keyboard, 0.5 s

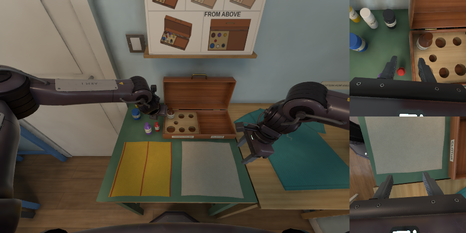R 269 484 240, -14 99 1, 5 0 100, 64. L -84 509 474, 8 85 53, 99 0 -15, 45. Base. Head 0 48. Camera 1432, 0 75 67, 100 0 0

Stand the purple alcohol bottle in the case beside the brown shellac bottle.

R> a1 L> a65 f6 s57
